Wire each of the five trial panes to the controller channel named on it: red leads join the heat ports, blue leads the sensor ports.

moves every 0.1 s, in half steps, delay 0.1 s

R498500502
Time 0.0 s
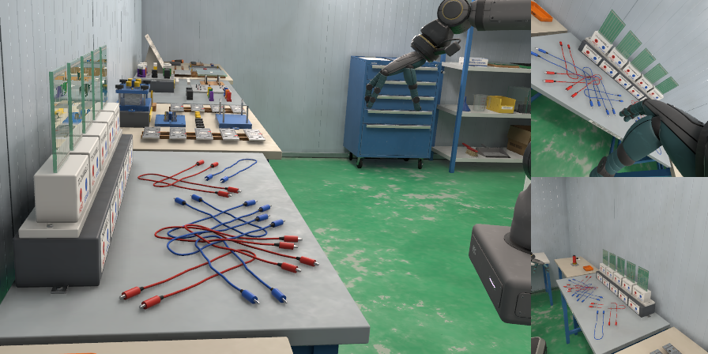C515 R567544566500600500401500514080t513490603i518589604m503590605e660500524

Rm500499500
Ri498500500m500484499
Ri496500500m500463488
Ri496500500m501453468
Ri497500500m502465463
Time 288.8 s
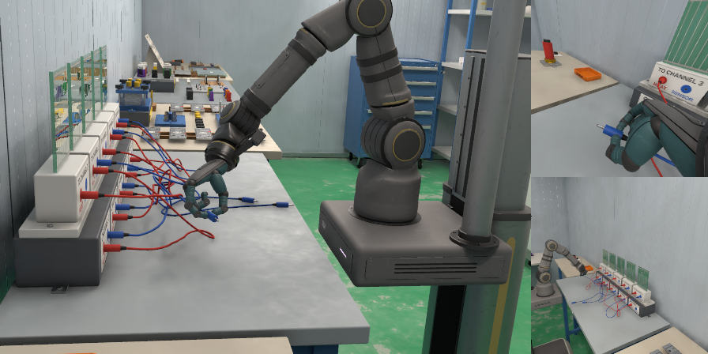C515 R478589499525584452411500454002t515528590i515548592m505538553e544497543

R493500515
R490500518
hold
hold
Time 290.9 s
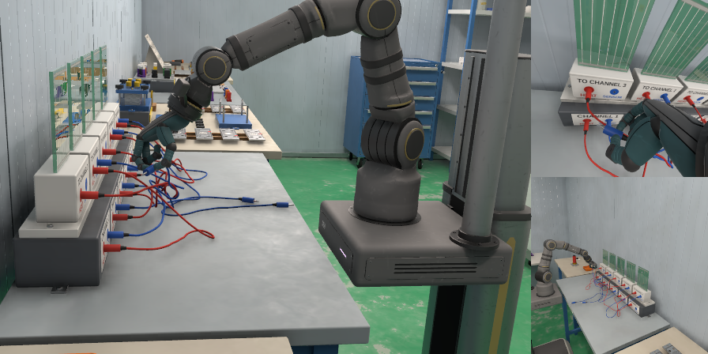C515 R450571506499590456414522546002t515528590i515548592m505538553e546498537

R454520506504592517500e489538401
R454522504507588524500e492552388
R455522500512584529500
R455524498514578530500
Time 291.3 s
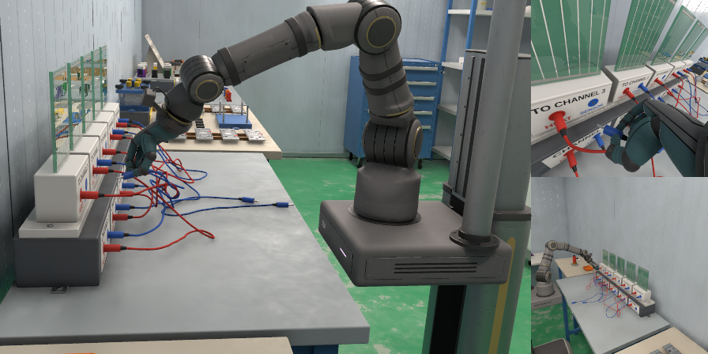C515 R441575508471589466446514583002t515528590i515548592m505538553e544503523

R458524497515570526500
R464522496512556519500
R470518498510542512500
R480514500505528507500
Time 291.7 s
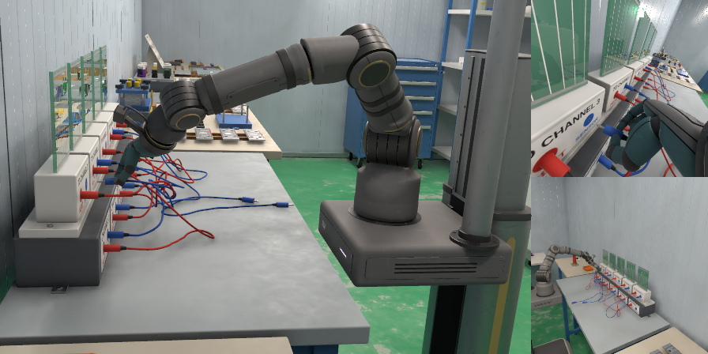C515 R434578508450586488480502598002t515528590i515548592m505538553e539517506

R487508501503516503500
R494504501
hold
hold
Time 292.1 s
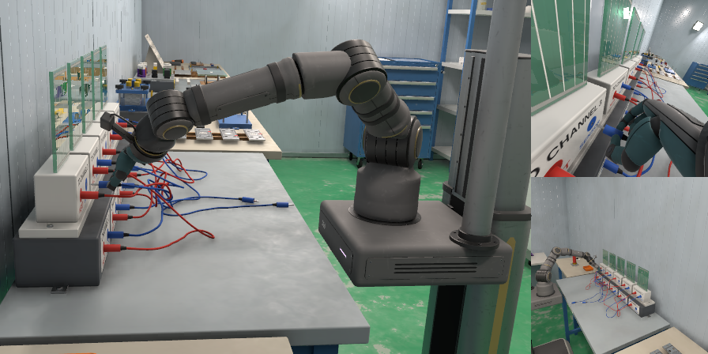C515 R432580508448585495489500599002t515528590i515548592m505538553e535523503

hold
R494498499500502500500
R488498497500504498500
R484498497
R482500496
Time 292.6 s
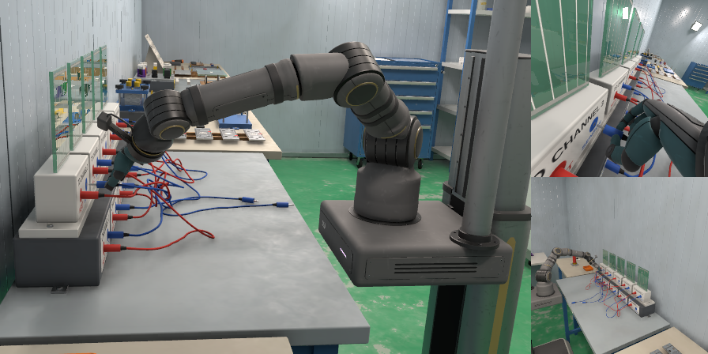C515 R431579507448585495490499600002t515528590i515548592m505538553e535524503

R486500499
R490500500
hold
hold
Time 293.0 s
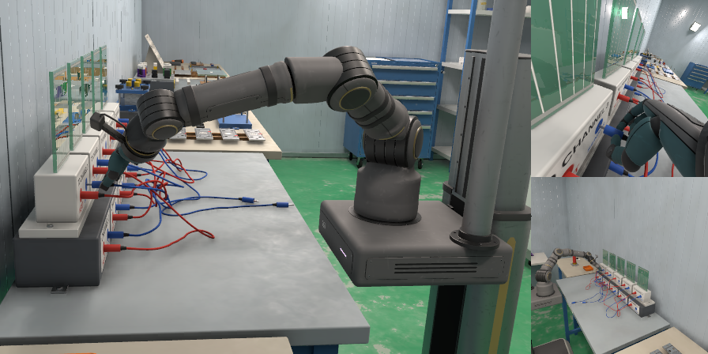C515 R429580507448586496491499600001t514528590i515548592m505538553e532526503

hold
R486500499479500495500t503518490i504482487
R478500499457500491500i504482486
R477498501439500489500
R484496501441500489500t504518489
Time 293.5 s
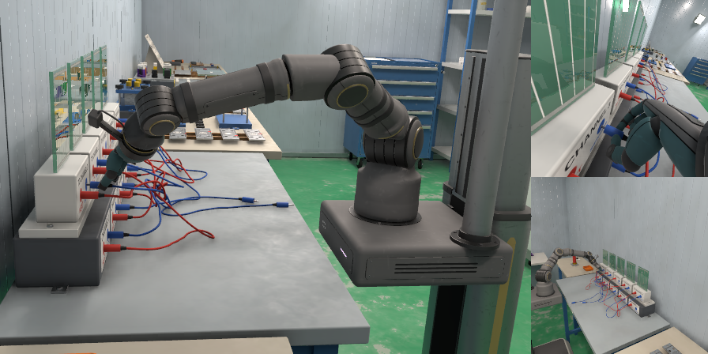C515 R428580507450586489491508599001t514528590i515548592m505538553e530525505

R488496499476500497500
R488498497518500502500
R489500495552498507500
R491498494559500509500
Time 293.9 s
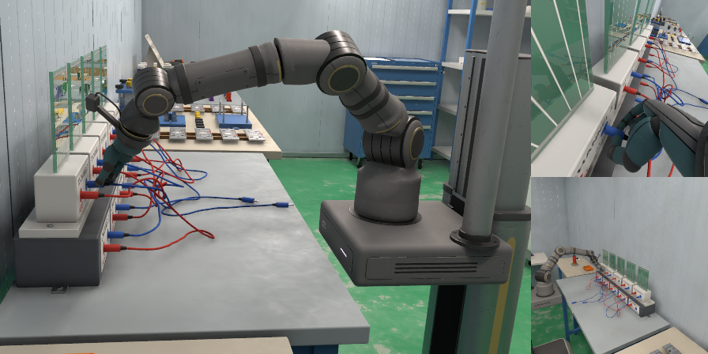C515 R427580506453584473492526596001t513528590i515548592m505538553e528521511

R491498496527500506500
R490500498484500499500
R489500502448498493500
R489498502439498491500
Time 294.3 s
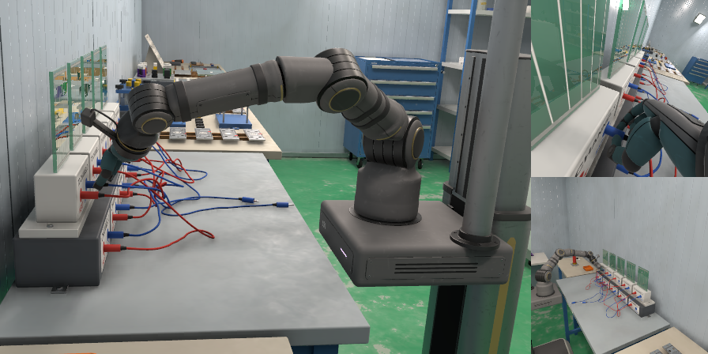C515 R426580506451586490492507599001t513529590i515548592m505538553e528526506

R488498499472500496500
R488498497516500503500
R487498495551500509500
R487498495563498512500
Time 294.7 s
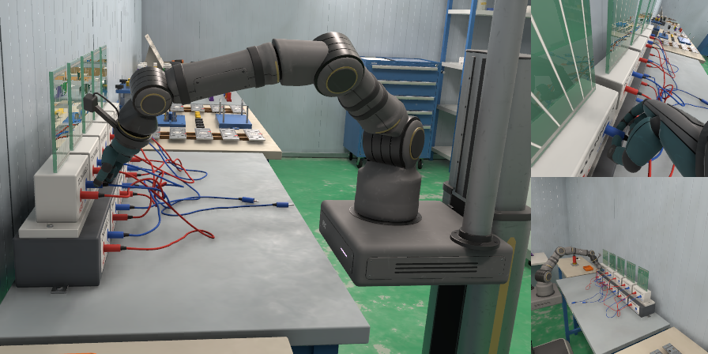C515 R426580506454584473492527596001t513529590i515548592m505538553e527521511

R487498495549498509500
hold
R492498498512500503500
R496498499
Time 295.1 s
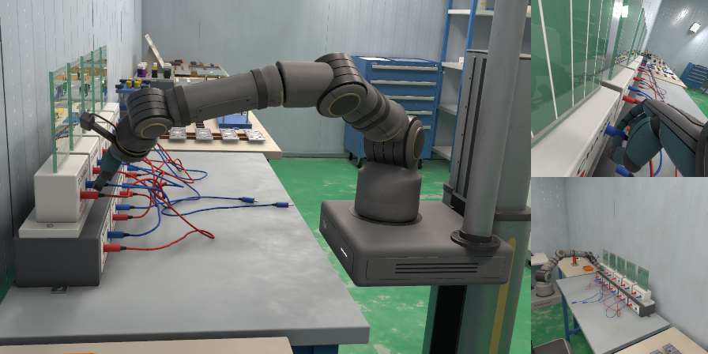C515 R426580506450586497492498600001t513529590i515548592m505538553e528529504

R498498502
hold
hold
hold
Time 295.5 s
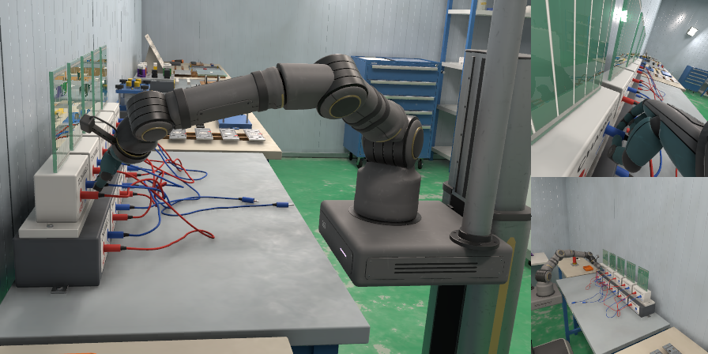C515 R426580507449586499492496600001t513529590i515548592m505538553e528529503

Rt503514493i503485491
R498498500t501505498i501495498
Rt500499500i500501500
R500498500500498500500t500498500
R500494502500494500500t500498500i500501500
R503484507498488498500t500497500i500502500
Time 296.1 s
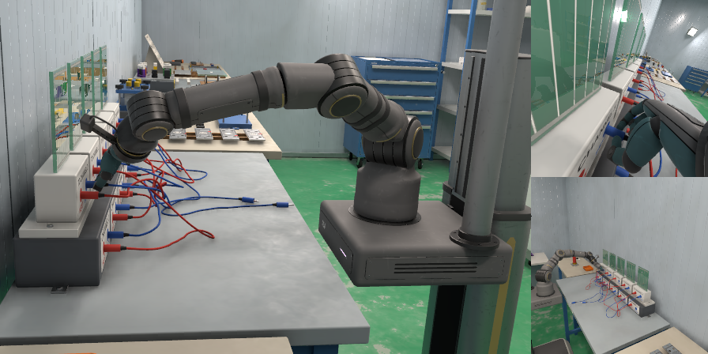C515 R426579506449586499491496600004t513527590i515550592m505538553e529529503

R509466514495480495500t500494500i499507499m500500501
R519450527492470492500t501495500i499507499m500499505
R528436543486458487500t501497500m500500505
R535430557484448480500m500500505
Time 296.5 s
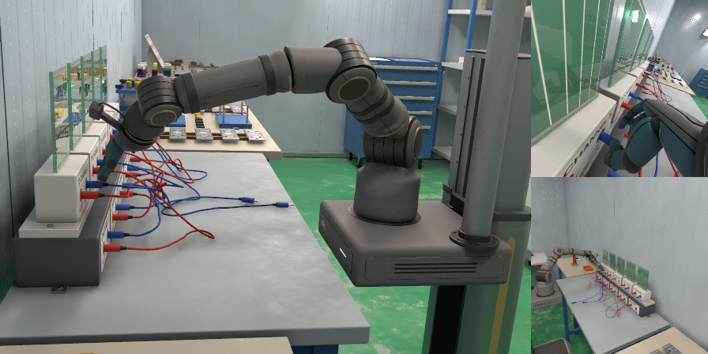C515 R428574508452587490479499598012t513522590i514556592m505537556e532523506

R538432568481444475500t501500501m500500505
R541434574482440471500
R544440579483438468500i500499500
R545444584487434466500m500500501
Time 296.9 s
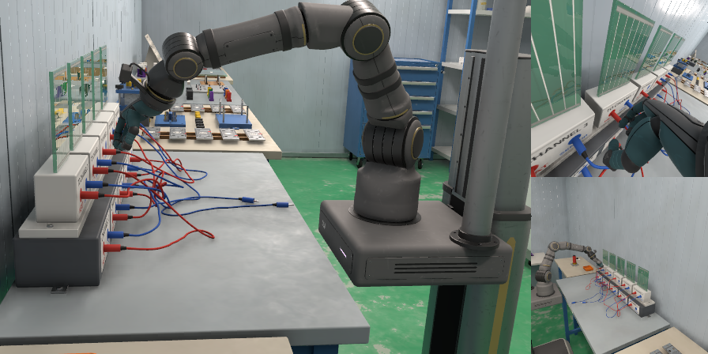C515 R435563518471591469451514586013t514522591i514557592m505537561e539506521

R546452588489432467500m500500501
R549460593493428468500
R551470595496426471500
R554480598499424475500
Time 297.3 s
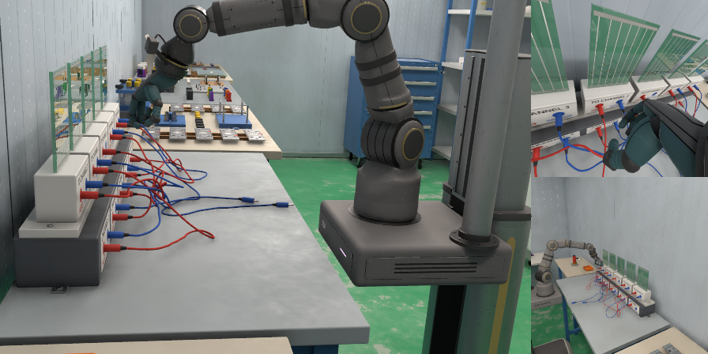C515 R445555534506591459424531557012t514522591i514557592m505537562e542498540

R556492600500422480500
R557504603501420486500
R557516603502420492500
R557526603500420498500
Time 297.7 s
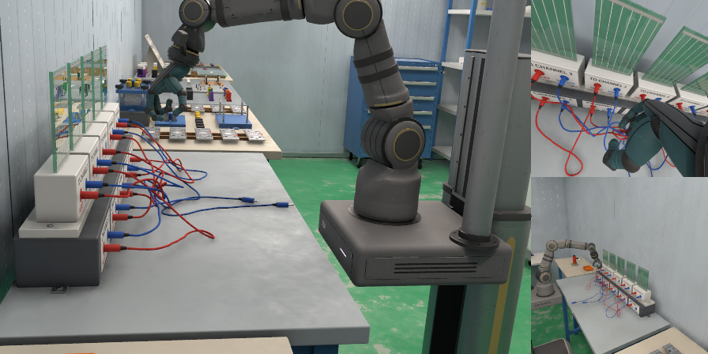C515 R455555551531589467410539521012t514522591i514557592m505537562e541498546

R558536601497422503500
R558546599492424507500
R557556594488426510500
R556564592481428512500
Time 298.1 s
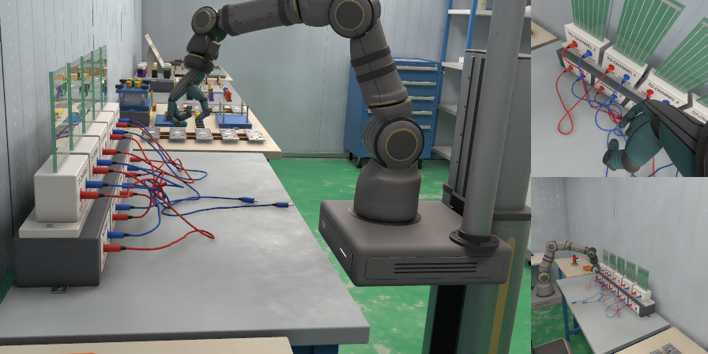C515 R464561565539590479408537485012t514522591i514557592m505537562e540498550

R552570589477432513500
R551576587473434512500
R548580582471436510500
R547584578468436507500
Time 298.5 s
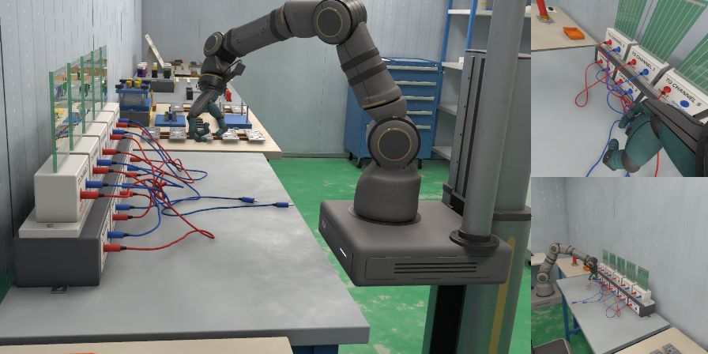C515 R473572580540590482419526448012t514522591i514557592m505537562e534502557

R543590573466438505500
R542596569467438503500
R540598562467440501500e435600574
R535596555470444498500
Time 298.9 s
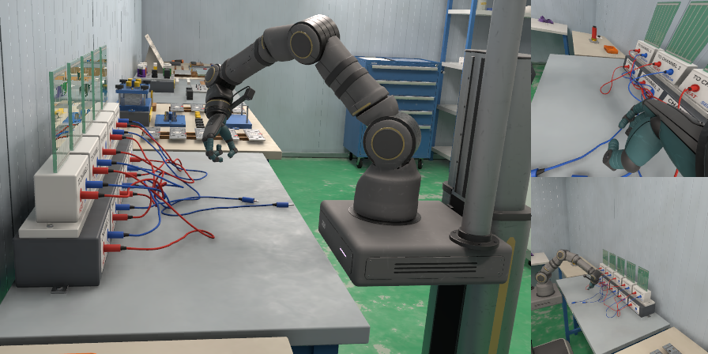C515 R480587591544588481442512419012t514522591i514557592m505537562e523513569

R530584541476452497500
R523568527484460497500
R514544513492472498500
R507526506496482499500
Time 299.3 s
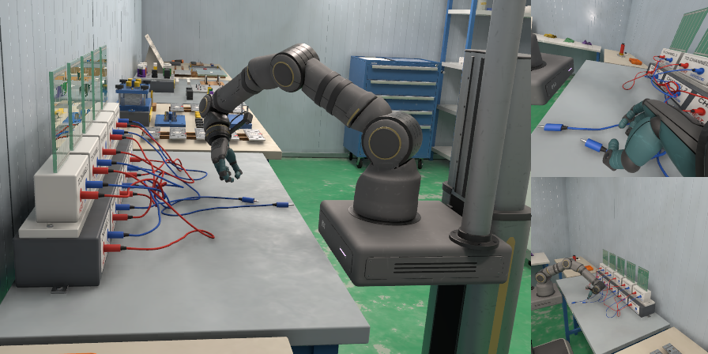C515 R485600598551584482466501406012t514522591i514557592m505537562e515528579

hold
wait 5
R500500498
hold
hold
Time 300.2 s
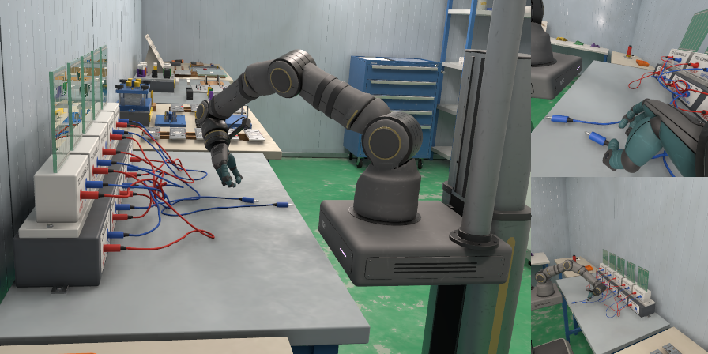C515 R486603599552584484471500404012t514522591i514557592m505537562e514532580

hold
R511508494
R523518491
R531536488
R531548490500500498500
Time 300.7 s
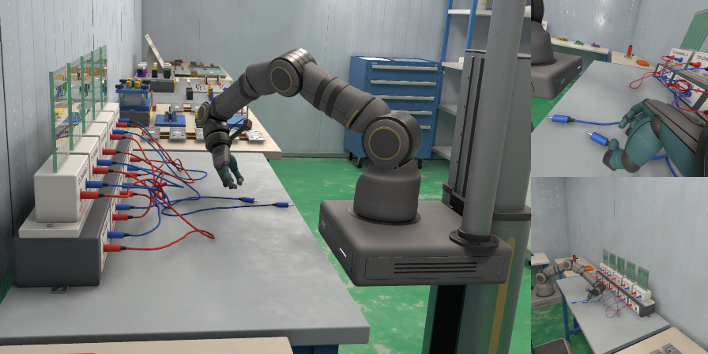C515 R487604598552584484471500404012t514522591i514557592m505537562e514531579

R524546493
R513536497
R504520499
hold
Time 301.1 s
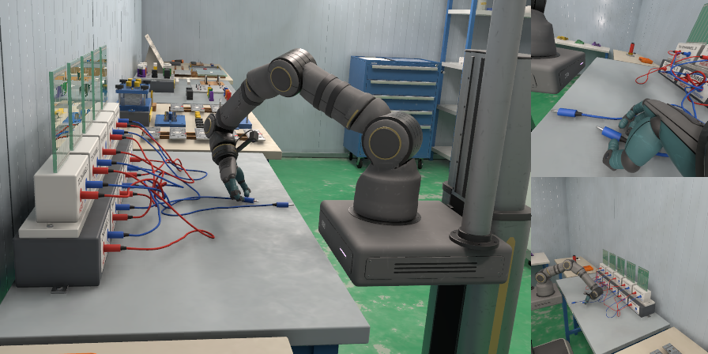C515 R491611597552584484471500404012t514522591i514557592m505537562e514531580

hold
Rt500503500i500497500
Rt500505500i500495500
Ri501495500
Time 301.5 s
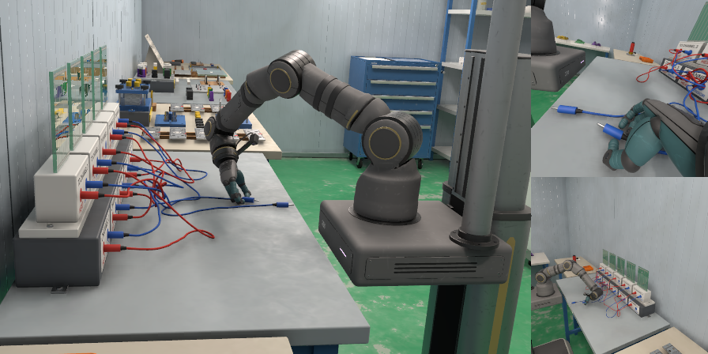C515 R491612597552584484471500404011t514522591i514556592m505537562e514532580

Ri501495500
Ri501495500
Rt500502500i500495500
Rt500498499i500499499
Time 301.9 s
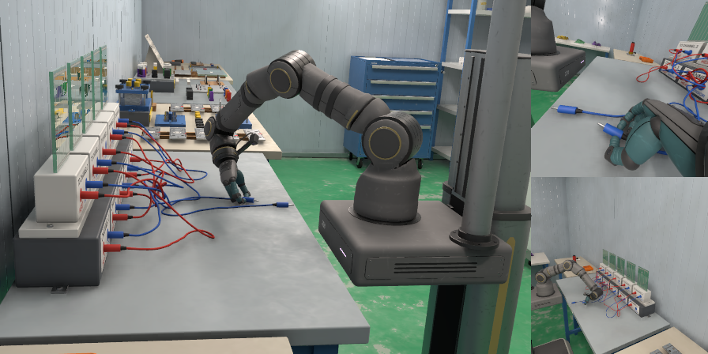C515 R491612597552584484471500404004t515526591i515550592m505537562e514532580

Rt500502498i500497498m500500499
Rt501506496i502494496m500500497
Rt501508496i502493496
Rt500503498i500497498m500500497
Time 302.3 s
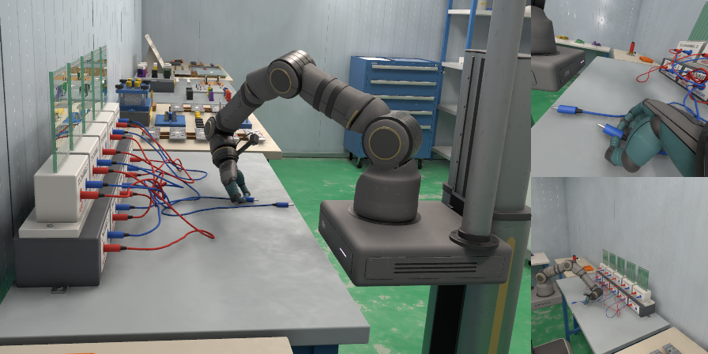C515 R491612597552584484471500404002t515527589i516548591m505537560e514532580

Rt500503500i499496499m500500497
Ri500496499
Rm500500497
hold
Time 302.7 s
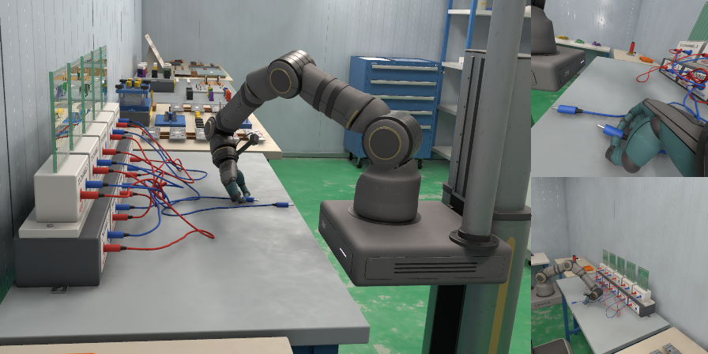C515 R491612597552584484471500404003t514527590i515548591m505537557e514532580

hold
R498490500502506500500t501506497i501494497m500500498
R496478499502512500500t501507497
R492452500506526501500t501509496i501492496m500501498
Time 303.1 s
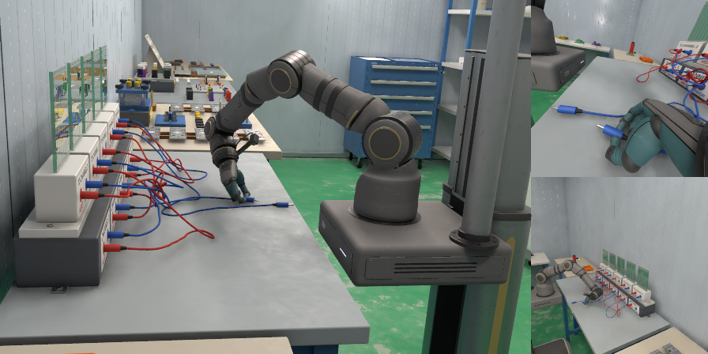C515 R491612597552584484471500404003t514527590i516548592m505537555e514532580

R484428501508538502500t501508497
R474402498512552503500
R462388496516560501500
R454382494520566500500e547420453
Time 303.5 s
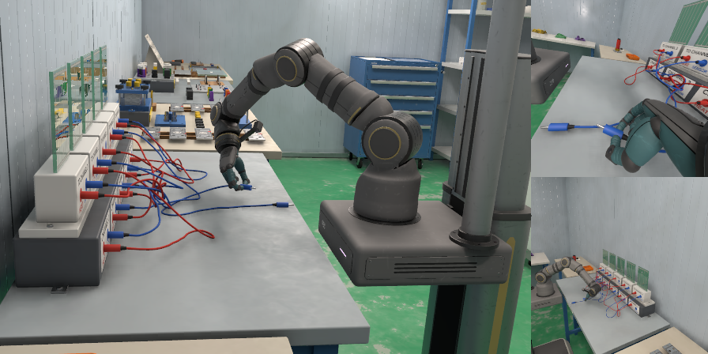C515 R489602596548585478454504411002t514527590i515547592m505538553e518524578

R448382493521570498500e546426447
R442388492521574496500t502509497
R438394493519578496500
R434402492518580494500t501508497
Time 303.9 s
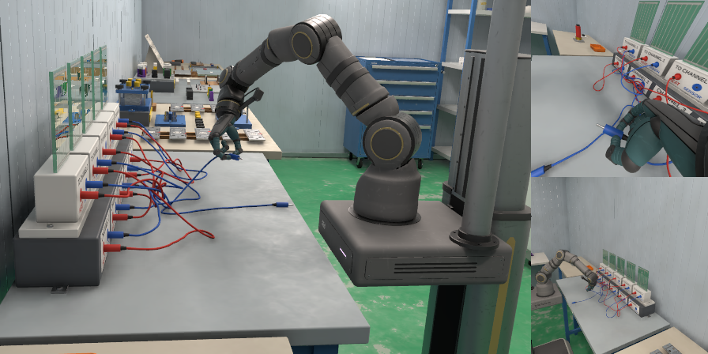C515 R481583595539588472424513436002t514527590i515547592m505538553e525511570

R430408491514582493500
R426420490510584492500t501509496i502491495
R422432491508586493500t502511495i503489494
R420446491505588497500t502513494i503488493
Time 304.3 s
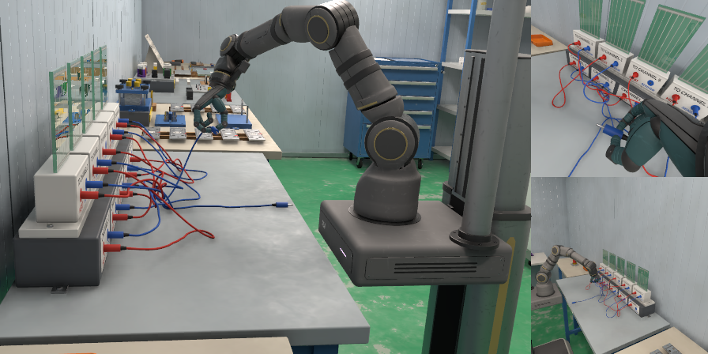C515 R469568594528589464405521478002t514528590i515547592m505538553e532504563

R419458488502590500500t502514492i503486491
R419474488499592506500t502516491i503485490
R419488486498590510500
R419502488499590514500
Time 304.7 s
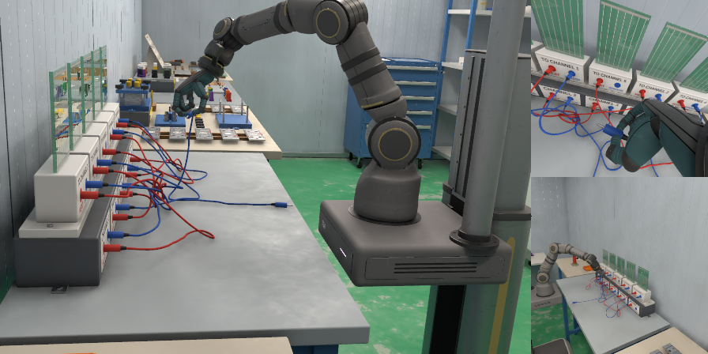C515 R454560592506590456408522532001t514528590i516547592m505538553e536501555

R419516486501588516500i503485489
R419532486502586519500
R421546485506584522500e466520431
R422558483507582522500
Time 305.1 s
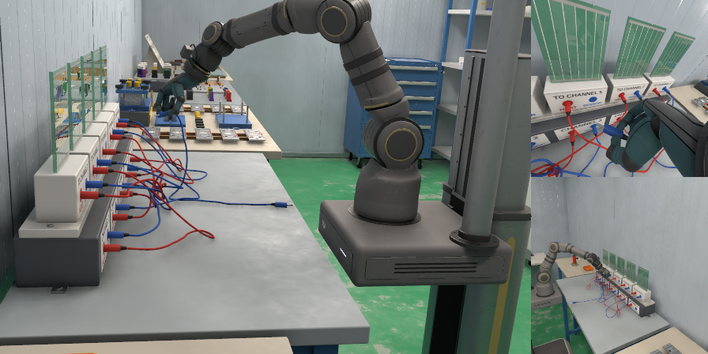C515 R442562590480589459429516568001t514528590i516547591m505538553e535501550

R426564482512578521500
R430566483512570519500
R436562484513562515500
R448554487510550510500
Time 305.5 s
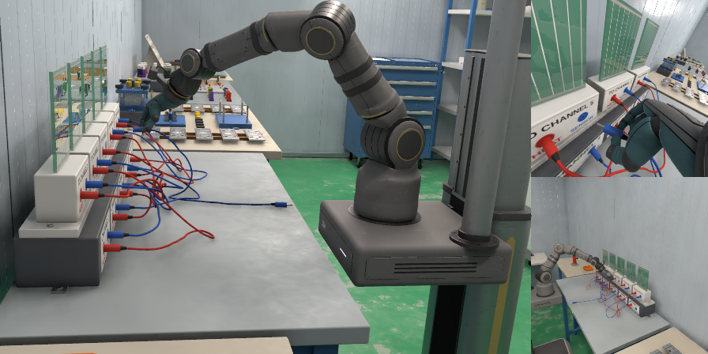C515 R429572588456587477464506593001t514528590i516547591m505538553e525509535

R459542489507538508500
R475528494505524505500
R486516497502514502500
R494508501t503514493i503486491
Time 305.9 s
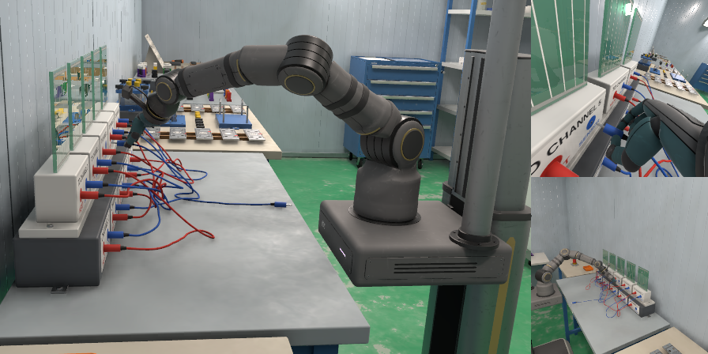C515 R421579586448585493487501599001t514528590i516547591m505538553e516524523

Rt502510496i502490495m500500499
Rt502507497i502493496
Rt501507497
hold
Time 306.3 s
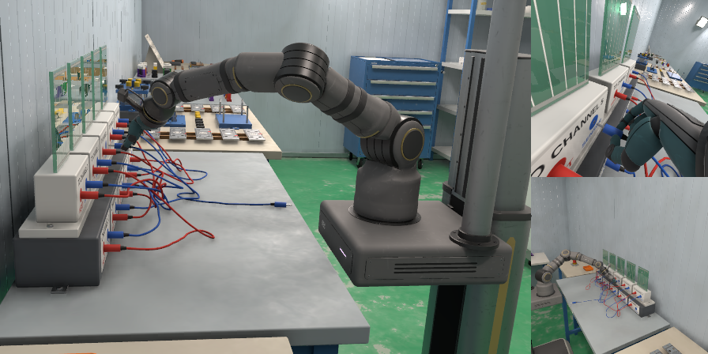C515 R420580586447585494490500599002t515528590i516547592m505538552e515526522

Ri500492495
hold
hold
hold
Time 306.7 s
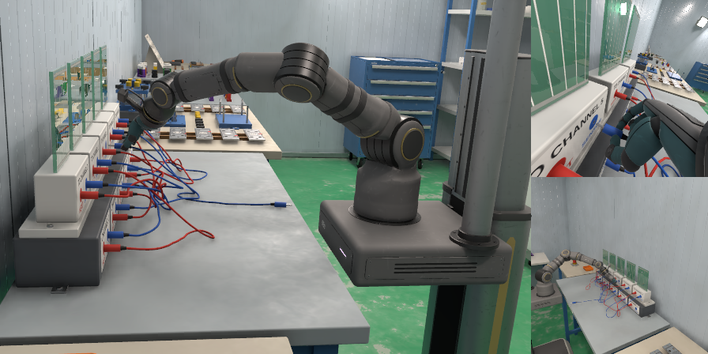C515 R420580586447585494490500599002t515527590i516547592m505538552e515526522

R502500502
hold
hold
R500498502
hold
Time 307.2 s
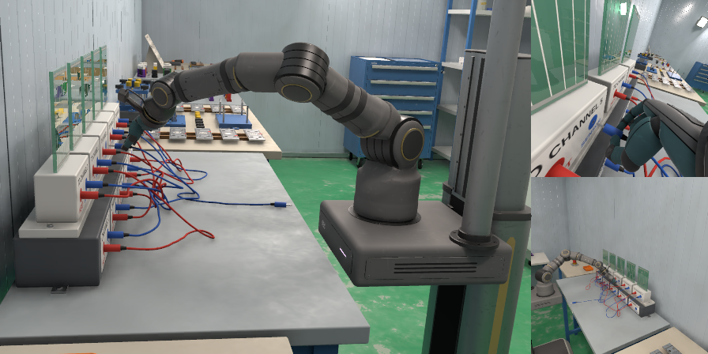C515 R420580587447585494490500599002t515527590i515547592m505538552e515526523

hold
R500498502501498494500
R498496502502494490500
R496496501502494490500
R492498500
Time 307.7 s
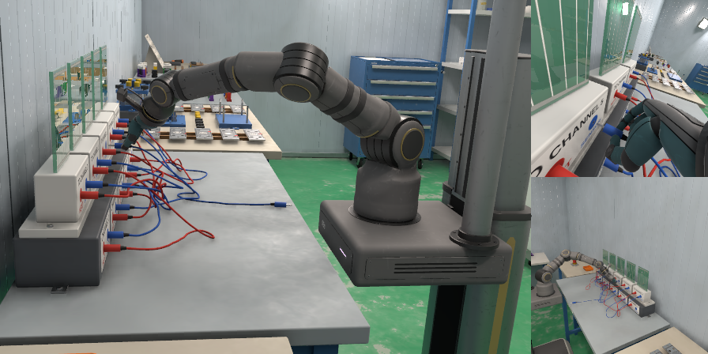C515 R420580587450586494488500599002t515527590i515547592m505538552e515526523

R488498499
R486500499
R486498499
hold
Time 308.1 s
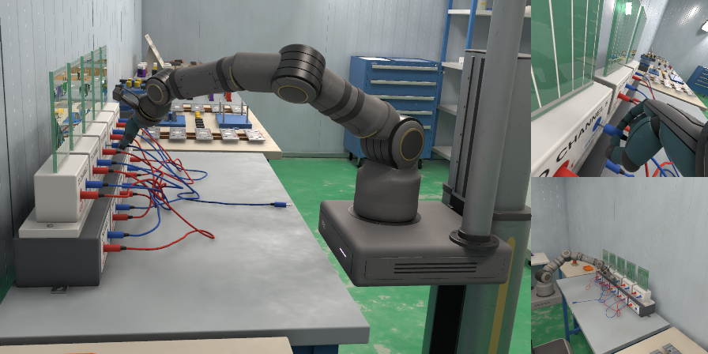C515 R418580587452587494487500599002t515527590i515547592m505538552e514527524

hold
Rt502509496i502491495m500500501
Rt502511495i502489493
Rt502513494i502488492
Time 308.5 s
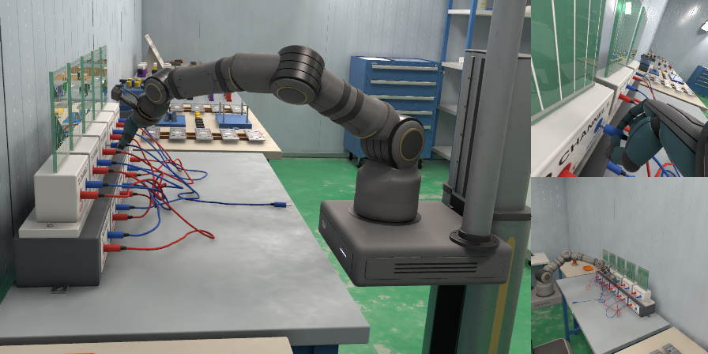C515 R418580587452587494487500599002t515527590i516547592m505538552e513527525

R496500499t502514493i502486491
Rt502515492i502485489
R492502498488502497500t503518490i503483487
R484502497468504497500t503519490
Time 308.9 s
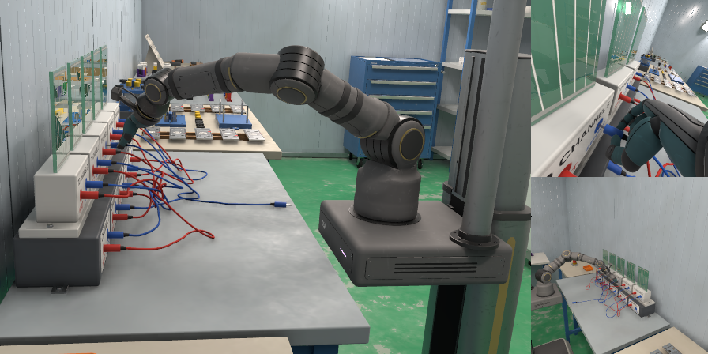C515 R418580587452587494487500599002t515528590i516547591m505538553e513527525

R480502498448504495500
R480500496438502493500
hold
R489498495498500502500
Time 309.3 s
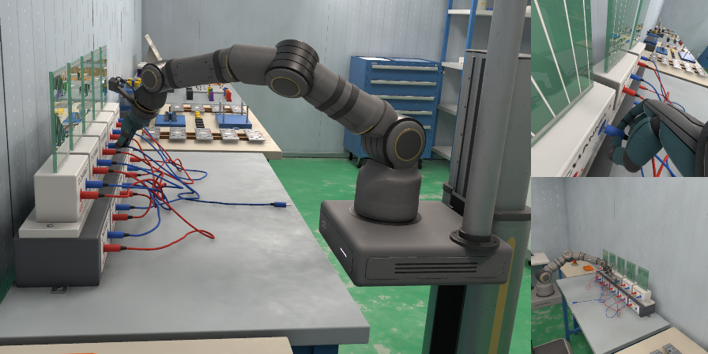C515 R416580586454584472490526596001t513528590i516547591m505538553e511525534

R489498494538500506500
R487498493563500510500
R487498493548498506500
R487498493506498501500
